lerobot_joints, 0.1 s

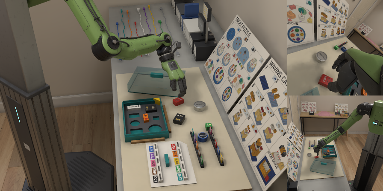R joints -6 36 84 -93 111, 316 -516 895, -1 -4 -100, -38 -92 4, 40, tips 15 19 125, 23 74 126, 7 74 125, -10 40 66. Torso joints 893. Base. Camera -760 -1363 1789, 59 58 -55, 67 -74 -5
{"j1.pos": -5.8, "j2.pos": 36.4, "j3.pos": 84.1, "j4.pos": -93.3, "j5.pos": 111.4, "grip.pos": 41, "thumb_x.pos": 15.0, "thumb_y.pos": 19.2, "thumb_z.pos": 124.6, "index_x.pos": 23.4, "index_y.pos": 73.9, "index_z.pos": 125.7, "middle_x.pos": 6.7, "middle_y.pos": 74.0, "middle_z.pos": 125.3, "ring_x.pos": -10.0, "ring_y.pos": 40.0, "ring_z.pos": 65.8, "t1.pos": 892.9, "forward.pos": 0.0, "left.pos": 0.0, "turn_left.pos": 0.0}

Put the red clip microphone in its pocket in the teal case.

{"j1.pos": -6.1, "j2.pos": 36.1, "j3.pos": 83.0, "j4.pos": -90.6, "j5.pos": 110.0, "grip.pos": 41, "thumb_x.pos": 14.9, "thumb_y.pos": 19.3, "thumb_z.pos": 124.6, "index_x.pos": 23.8, "index_y.pos": 73.9, "index_z.pos": 125.6, "middle_x.pos": 6.7, "middle_y.pos": 74.0, "middle_z.pos": 125.3, "ring_x.pos": -10.0, "ring_y.pos": 40.0, "ring_z.pos": 65.2, "t1.pos": 892.9, "forward.pos": 0.0, "left.pos": 0.0, "turn_left.pos": 0.0}
